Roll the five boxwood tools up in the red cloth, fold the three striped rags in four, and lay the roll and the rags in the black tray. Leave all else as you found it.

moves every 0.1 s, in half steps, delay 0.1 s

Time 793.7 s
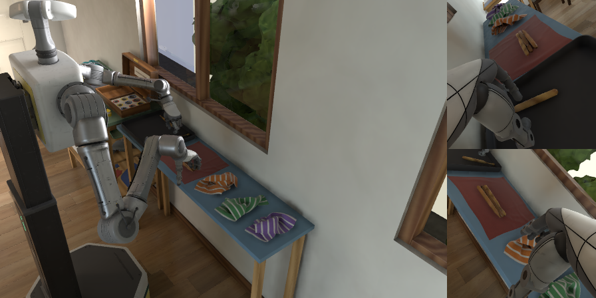C534 R471753572500600500545500589104t509490633i525612635m506613635r489613631e424736477 L444776691500600500438500578018t516474623i518427624m506453580r489457571e347703700

L505500488500496500500t500499499i501505499m500500498r500500498
L505500488t500497500i500501500m500499500r500500501e506498500
L504500490500496500500t500496500i500502500m500499500r500500499
L505498491t500494499i500503499m500500497r500500497
L504500490500496500500t500499500i500499500m500500501r500500501
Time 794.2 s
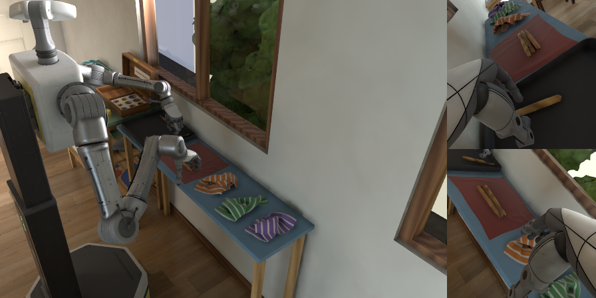C534 R470753572500600500545500589104t509490633i525612635m506613635r489613631e424736477 L446776689499600500435500576014t516472622i518429623m506453579r489457571e348703700

L504500490r500500502
L502502491501498499500r500500502
L501500493501498499500
L500500494500498500500
L500498497
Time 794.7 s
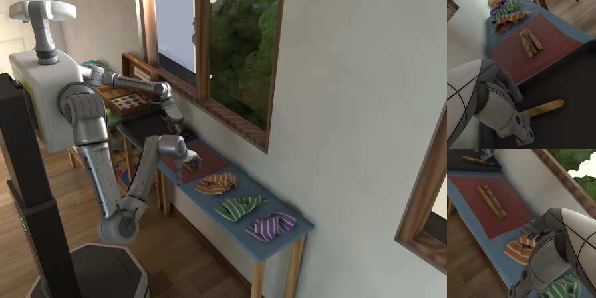C534 R471753572500600500545500589104t509490633i525612635m506613635r489613631e424736477 L447777687500600500434500575013t516471622i518428623m506453580r489457571e348704700

hold
hold
L499498499
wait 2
L500502500500506500500
L500504503500514500500
L502508504500522500500
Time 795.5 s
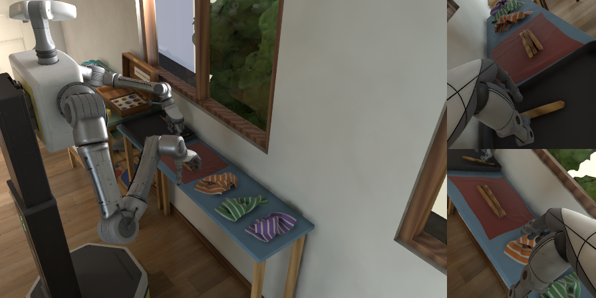C534 R470753572500600500545500589104t509490633i525612635m506613635r489613631e424736477 L447777687499600500434500575013t516471622i518428623m506453580r489457571e349704699

L503510505500526500500
L503508503500524500500
L501506501500518500500
L500502500500510500500
L500498500500504500500
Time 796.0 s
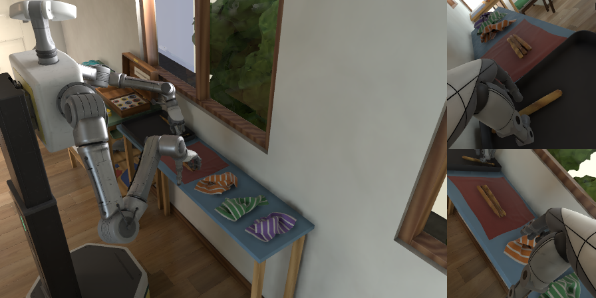C534 R471753572500600500545500589104t509490633i525612635m506613635r489613631e424736477 L448780688500600500450500587013t516471622i518428623m506453580r489457571e356704697

hold
hold
L497504500
L497510500
L499514499
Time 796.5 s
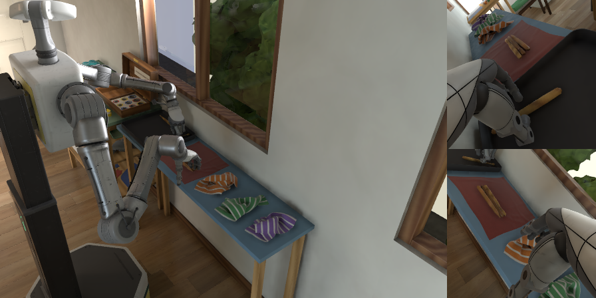C534 R471753572500600500545500589104t509490633i525612635m506613635r489613631e424736477 L448780688500600500452500588013t516471622i518428623m506453580r489457571e357704697

L499516499
L499516499
L499512499
L499506499
hold
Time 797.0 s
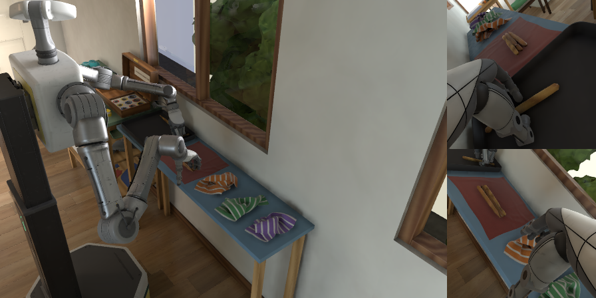C534 R470753572500600500545500589104t509490633i525612635m506613635r489613631e424736477 L448784688500600500452500588013t516471622i518429623m506453580r489457571e359706695

Li499499501
hold
Lt500499500i499500501
Lt501496500i500503501
hold
Lt500496500i500503501
Lt500496500i500504501
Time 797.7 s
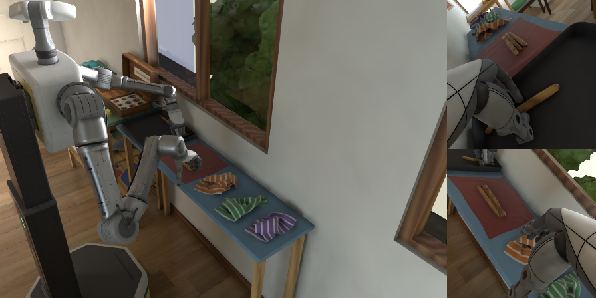C534 R471753572500600500545500589104t509490633i525612635m506613635r489613631e424736478 L449784688500600499452500588009t517467622i518431623m506453580r489457571e359706695

Lt500496500
Lt500496500i500504501
Lt500496501i500504501
Lt500496501
Lt500499500i500499501
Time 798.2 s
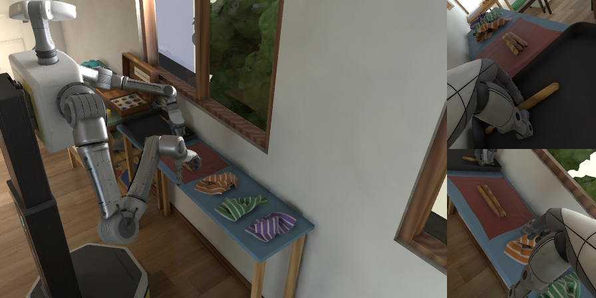C534 R471753572500600500545500589104t509490633i525612635m506613635r489613631e424736477 L449784688500600499452500588002t518462622i519435623m506453580r489457571e359706695

Lt500498499i500502499m500500499r500500499
Lt500496498i501504498m500500497r500500497
Lm500500496r500500497
Lt500496499r500500497
Lt500496499m500500497r500500497
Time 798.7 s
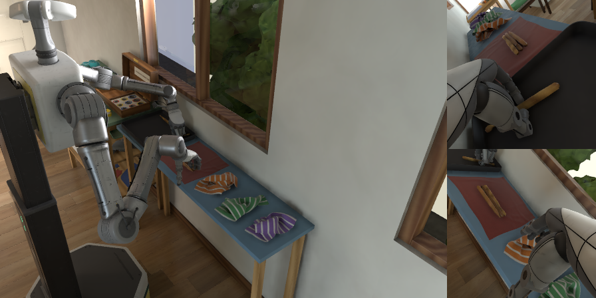C534 R471753572500600500545500590104t509490633i525612635m506613635r489613631e424736478 L449784688500600500452500588001t518461622i519435622m507453577r489457568e359706695

Lt500496499m500500497r500500497
Lt500496499m500500497r500500497
Lt500496499m500500497r500499497
hold
Lt500496499m500499497r500499498
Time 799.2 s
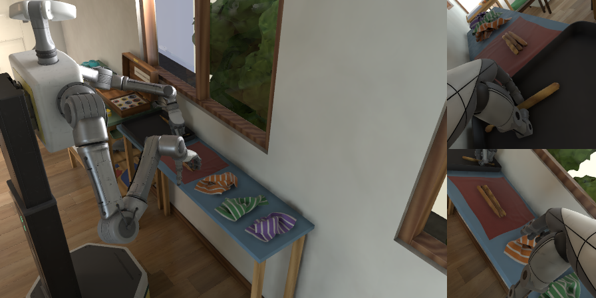C534 R471753572500600500545500589104t509490633i525612635m506613635r489613631e424736477 L449784688500600500452500588001t518461622i519435622m507453572r489456564e359706695

hold
hold
L496498499
L496494499
L497488500
L497480500
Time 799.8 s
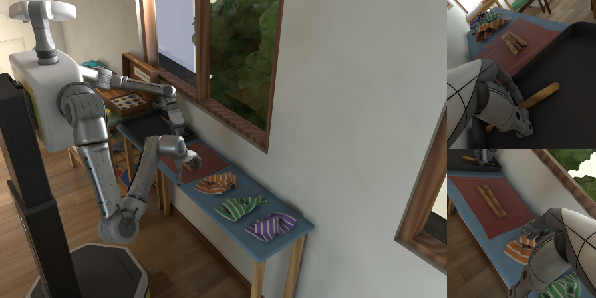C534 R471753572500600500545500589104t509490633i525612635m506613635r489613631e424736477 L448784688499600500452500588001t518461622i519435623m507452570r489455562e358706695

L499476499
L499476499
L499474499
L497470497500498500500
L498468496500494500500
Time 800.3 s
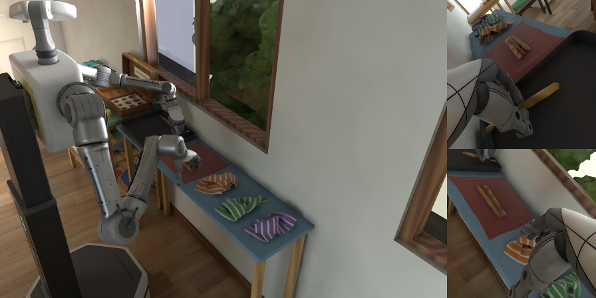C534 R471753572500600500545500589104t509490633i525612635m506613635r489613631e424736477 L448778688500600500452500588001t518461622i519435623m507452570r489455562e357704697

L497468495500492500500e489484512
L497472495500492500500
L498478493500490500500
L498486490500488500500
L499490489500486500500
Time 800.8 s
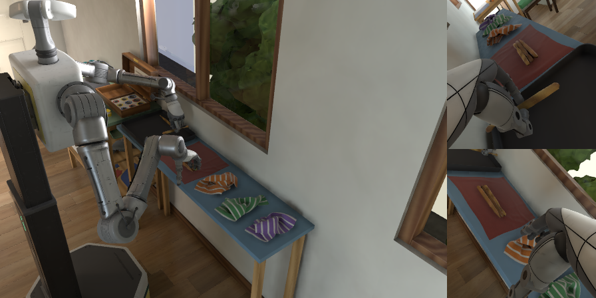C534 R470753572500600500545500589104t509490633i525612635m506613635r489613631e424736477 L448771687499600500446500584001t518461622i519435623m507452570r489455562e353700700

L502492483499484499500
L504492477499480499500
L505492473500476500500
L507494468500474500500
L509494465501474499500
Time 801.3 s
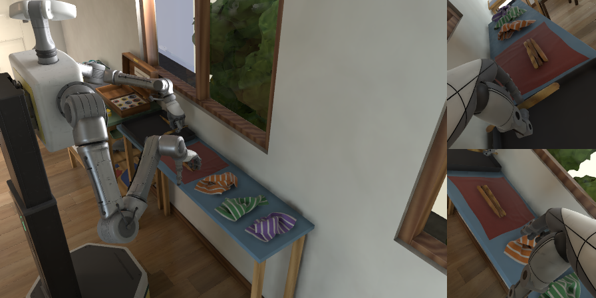C534 R471753572500600500545500589104t509490633i525612635m506613635r489613631e424736477 L449769682499600500433500574001t518461622i519435623m507452570r489455562e349702701

L511494464501472499500
L512496462500470500500
L512496460500468500500
L512496460500468500500
L512496460501468499500
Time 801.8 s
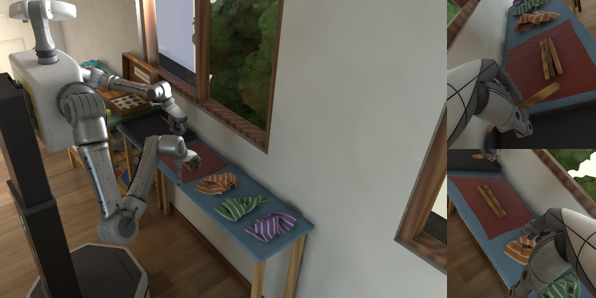C534 R471753572500600500545500589104t509490633i525612635m506613635r489613631e424736477 L453768673499600500416499554001t518461622i519435623m507452570r489455562e347707698

L513498461501468499500
L512498460501468499500
L511498464499470499500
L511498467499472499500
L509498468500472500500
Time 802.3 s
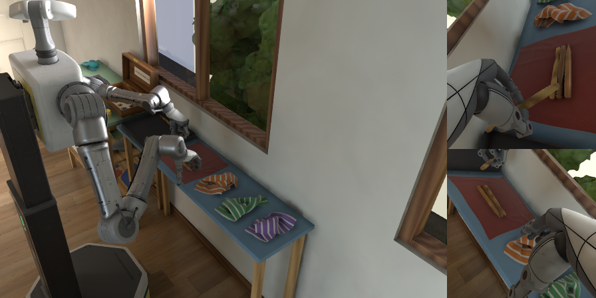C534 R471753572500600500545500589104t509490633i525612635m506613635r489613631e424736477 L456768663500600499404500528001t518461622i519435623m507452570r489455562e347718690

L509498468501472499500
L508500467501470499500
L509502465500468500500
L509502465501468501500
L509502465503468500500
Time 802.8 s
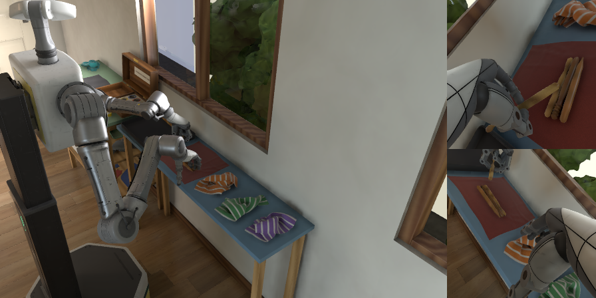C534 R471753572500600500545500589104t509490633i525612635m506613635r489613631e424736477 L459768655500600499400500501001t518461622i519435623m507452570r489455562e349728678

L511504464501468499500
L511504464500466500500e525526447
L509504465500468500500
L509504468501470501500
L510504471501470501500
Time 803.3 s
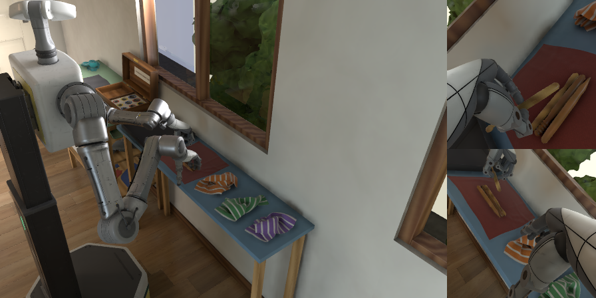C534 R471753572500600500545500589104t509490633i525612635m506613635r489613631e424736478 L463769646500600499404500472001t518461622i519435623m507452570r489455562e355735665

L508506473500472500500e528506466
L507506474501476499500e527496484
L507506477501478499500e526496483
L506506478500482500500
L504506480500484500500
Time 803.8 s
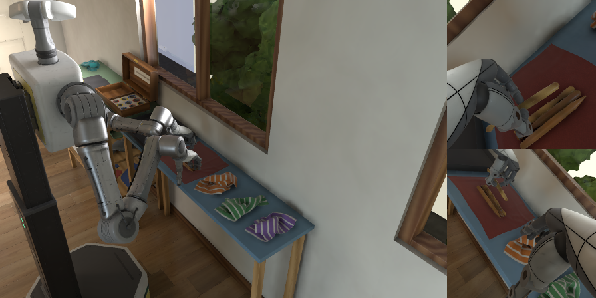C534 R471753572500600500545500589104t509490633i525612635m506613635r489613631e424736478 L466771639500600500414500449001t518461622i519435623m507452570r489455562e361737656

L505506486501490501500
L504508490500494500500
L502512494
L501516496
L502518494
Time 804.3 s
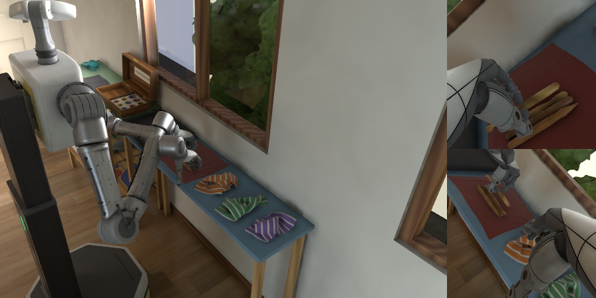C534 R471753571500600500545500589104t509490633i525612635m506613635r489613631e424736478 L467774635500600499418499442001t518461622i519435623m507452570r489455562e364738651

L500520494
L500518494
L499514499
hold
hold
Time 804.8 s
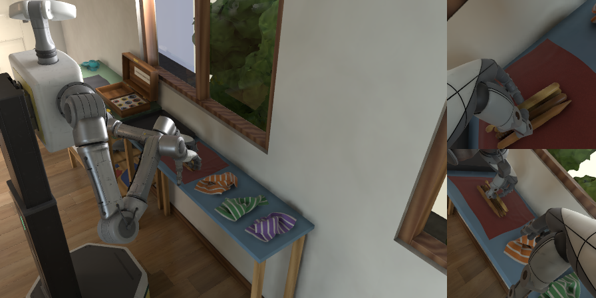C534 R471753572500600500545500589104t509490633i525612635m506613635r489613631e424736478 L468779634500600499418499442001t518461622i519435623m507452570r489455562e364739649

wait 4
L499498501
hold
hold
L497498500
hold
L497502500
L497506500
L497510500
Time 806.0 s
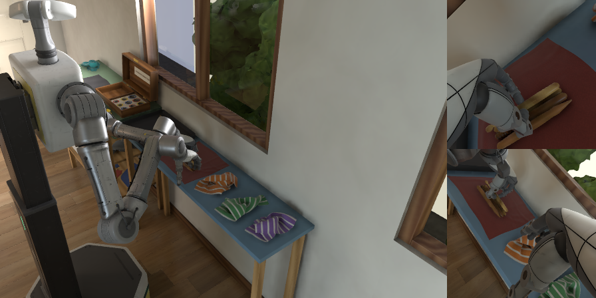C534 R471753572500600500545500589104t509490633i525612635m506613635r489613631e424736478 L468779634500600499418500442001t518461622i519435623m507452570r489455562e364739649

L497510500
hold
hold
hold
Lt500498500i500502500r500499500
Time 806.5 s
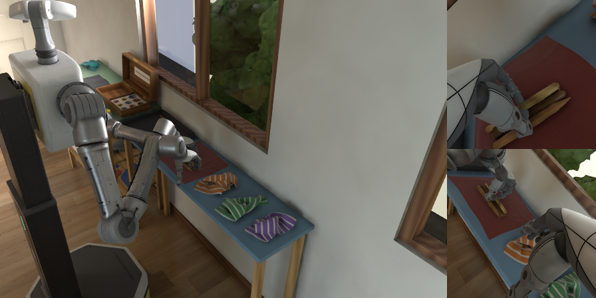C534 R471753572500600500545500589104t509490633i525612635m506613635r489613631e424736478 L468781634500600499418500442001t518461622i519435623m507452570r489455562e363739649

Lt500499500i500501500r500500501
Lt500501500i500499500r500501500
Lr500501500
Lt500501499i500499499
Lt500502500i500499500
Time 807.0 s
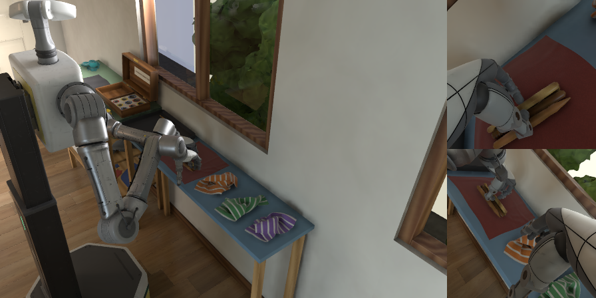C534 R471753572500600500545500589104t509490633i525612635m506613635r489613631e424736478 L468781634500600499418500442003t518462622i519434623m507452570r489456562e363739649

Lt500503500i500497500
Lt499505500m500501505r500500504
Li499498500m500500507r500501506
Lm500500507r500501506
Lm500500505r500500505
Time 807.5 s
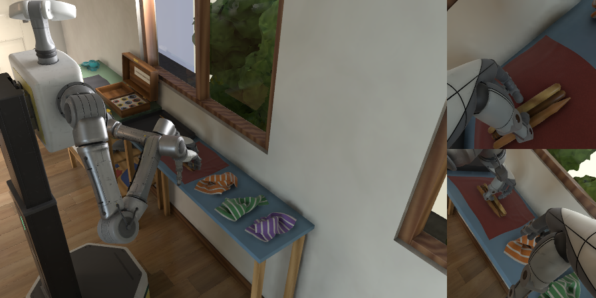C534 R471753572500600500545500589104t509490633i525612635m506613635r489613631e424736478 L468781634500600499418499442009t517467622i518431623m507453575r489456567e363739649

Li500500501r500500503
Lm500500502
Lm500500502r500500501
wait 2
L497494500
L496490502
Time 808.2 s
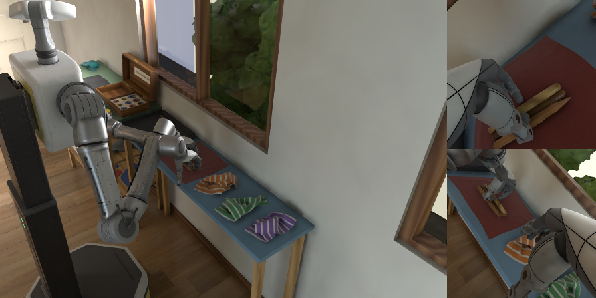C534 R471753572500600500545500589104t509490633i525612635m506613635r489613631e424736478 L468781634500600499418499442010t517468622i518430624m507453580r489457571e363739649

L497484503
L497478503
L497474503e508494509
L495472503e506494511
L493474505e506496508
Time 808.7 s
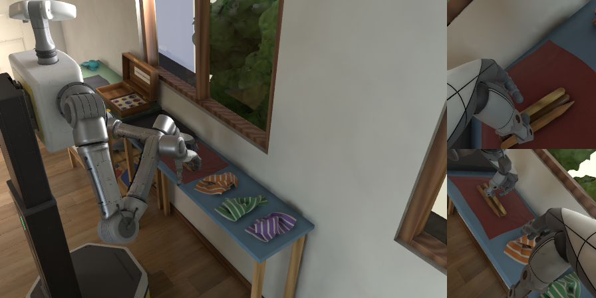C534 R471753572500600500545500589104t509490633i525612635m506613635r489613631e424736478 L468776635500600499418500442010t517468622i518430624m507453580r489457571e364738650

L495476506e503496505
L491482516e498496511
L486484528e491496519
L479486545501498499500e480498528
L472486558e472496537
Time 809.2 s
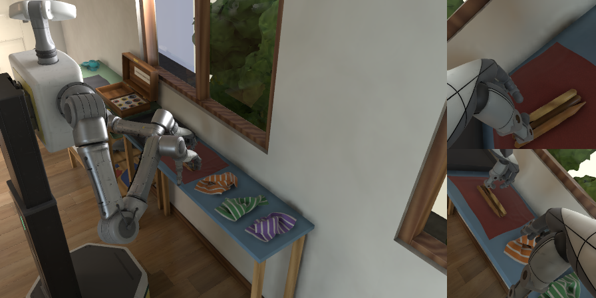C534 R471753571500600500545500589104t509490633i525612635m506613635r489613631e424736478 L466771639500600500418500442010t517468622i518430624m507453580r489457571e363738653

L465486573
L462486582
L460488587
L461492589501500499500
L464494586e456484549
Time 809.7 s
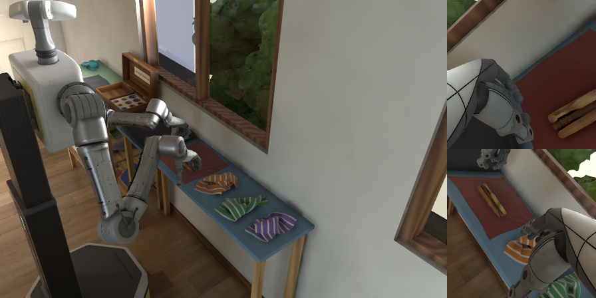C534 R471753572500600500545500589104t509490633i525612635m506613635r489613631e424736478 L457768659501600500419500442010t517468622i518430624m507453580r489456571e352736664

L465494581e459482546
L468496576501498499500e461482541
L469498574
L469500574
L469500577
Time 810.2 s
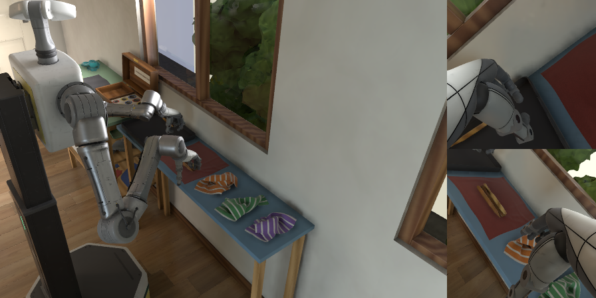C534 R471753572500600500545500589104t509490633i525612635m506613635r489613631e424736477 L449768680502600501419502441010t517468622i518430624m507453580r489457571e341732675

L471500581501500499500
L470500583
L470502583501500499500
L469504580e469474532
L472504577501500499500e473474530
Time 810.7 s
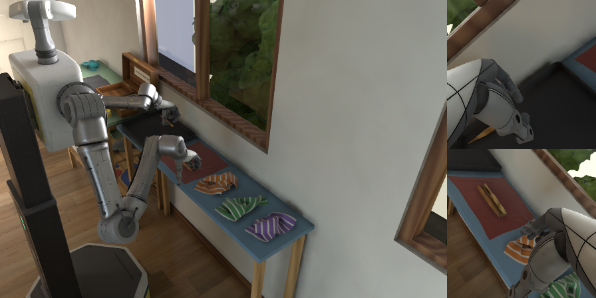C534 R471753572500600500545500589104t509490633i525612635m506613635r489613631e424736478 L441769701503600501419503441010t517468622i518430624m507453580r489456571e331727683

L475502574503500497500e477478525
L476502567e481482518
L478504561e485482516
L480504552
L481504545
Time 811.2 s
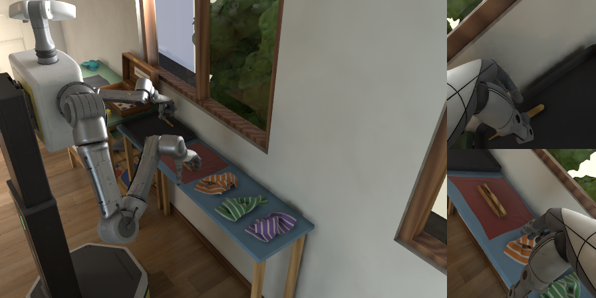C534 R470753572500600500545500589104t509490633i525612635m506613635r489613631e424736478 L435770719504600502419504441010t517468622i518430624m507453580r489456571e325721689

L486504533
L490506526
L493508517
L494512510
L495516506501500499500
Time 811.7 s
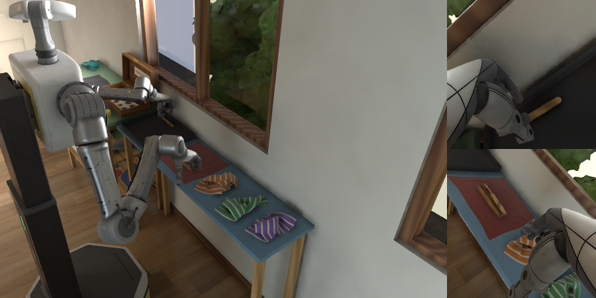C534 R470753572500600500545500589104t509490633i525612635m506613635r489613631e424736477 L432772727504600502419504441010t517468622i518430624m507453580r489456571e323719691

L495520506
L498520506
L499518504
L497514503
L497510500
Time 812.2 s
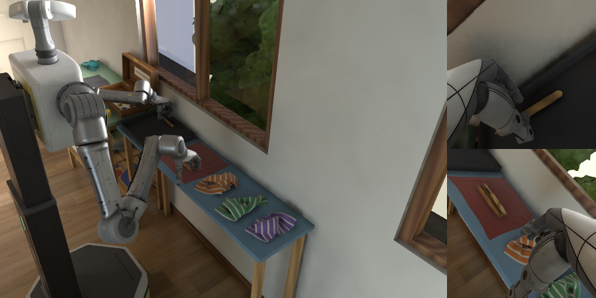C534 R470753572500600500545500589104t509490633i525612635m506613635r489613631e424736478 L431778729504600502419505441010t517468622i518430624m507453580r489456571e323720690

L497504500
hold
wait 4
L500498497
hold
L500498497
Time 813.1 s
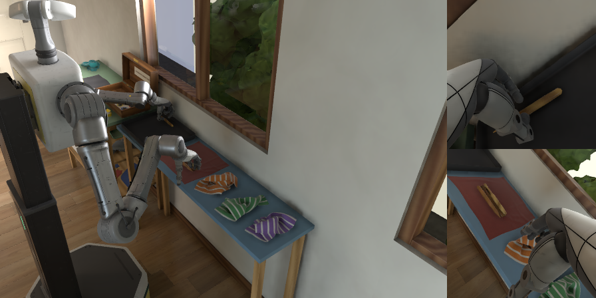C534 R470753572500600500545500589104t509490633i525612635m506613635r489613631e424736478 L431779729504600503419505441010t517468622i518430624m507453580r489456571e323721689

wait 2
L499500499
L499504499
L499510499
L500514497
L500516497
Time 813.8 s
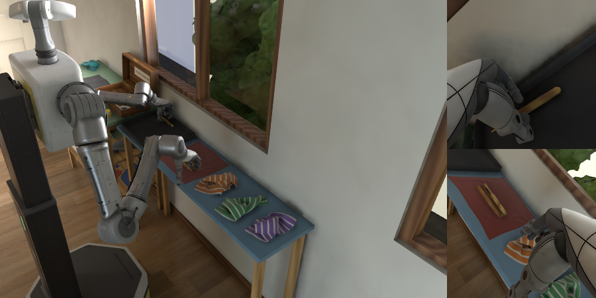C534 R470753572500600500545500589104t509490633i525612635m506613635r489613631e424736478 L431781729504600503419505441010t517468622i518430624m507453580r489456571e324722689

L499516499
L496514499
L499510499
L499504499
Lt500500501
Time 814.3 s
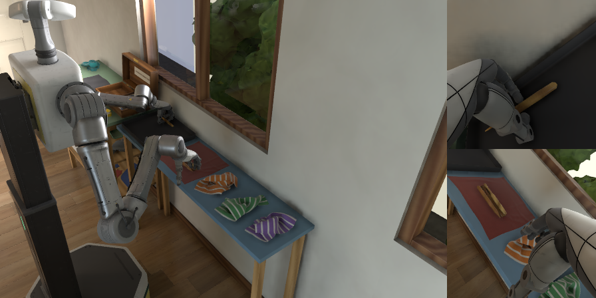C534 R470753572500600500545500589104t509490633i525612635m506613635r489613631e424736478 L431784729505600503419505441009t517468622i518431624m507453580r489457571e324723687

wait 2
Lt500498501i500503500
Lt500496500i500505500
hold
Lt501496500i501505500
Lt501496500i501505500
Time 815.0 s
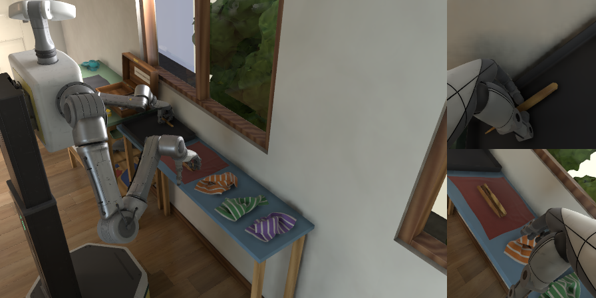C534 R470753572500600500545500589104t509490633i525612635m506613635r489613631e424736478 L431784729505600503419505441004t517464622i518434624m507453580r489457571e324723687

hold
Lt500499499i500502499
Lt500496499i500504498m500500497r500500497
hold
Lm500500496r500500497
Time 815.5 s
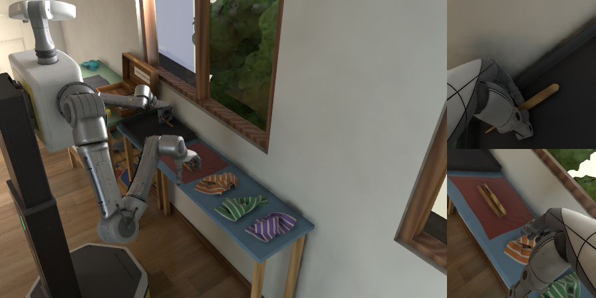C534 R470753572500600500545500589104t509490633i525612635m506613635r489613631e424736478 L431784729505600503419505441001t518463622i519437623m507453579r489456571e324723687

Lt500496499m500500497r500500497
Lt500496499m500500497r500500497
Lt500496499m500500497r500500497
Lt500496499m500500497r500499497
hold
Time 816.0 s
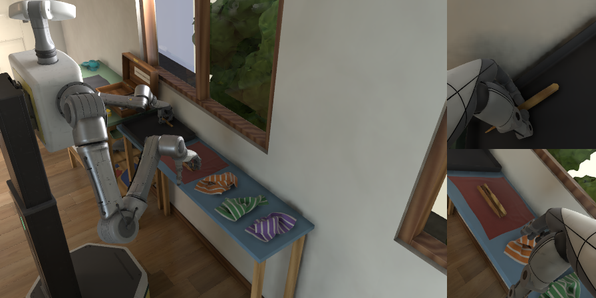C534 R470753572500600500545500589104t509490633i525612635m506613635r489613631e424736478 L431784729505600503419505441001t518462622i519437623m507453574r489456565e324723687

Lt500496499m500499497r500499498
hold
Lt500496499m500499498r500499498
hold
hold
L499498499
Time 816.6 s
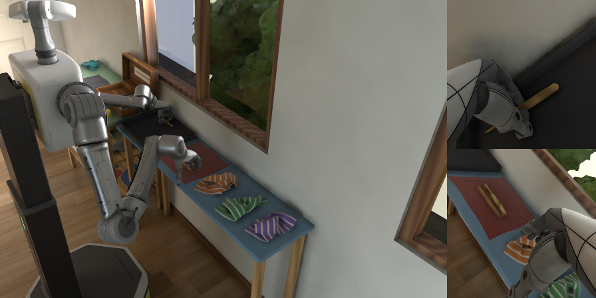C534 R470753572500600500545500589104t509490633i525612635m506613635r489613631e424736478 L431784729505600503419505441002t518462622i519437623m507452570r489454561e324723687

L497494497
L497488497
L497480497
L497476497
L497476497
L497474495
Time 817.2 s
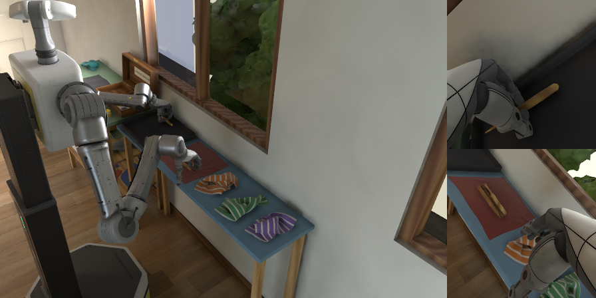C534 R470753572500600500545500589104t509490633i525612635m506613635r489613631e424736478 L431781728504600503419505441002t518462622i519437623m507452570r489454561e323722688

L498470490
L498468485
L500468482e498490509
L501472477e499492507
L503478473
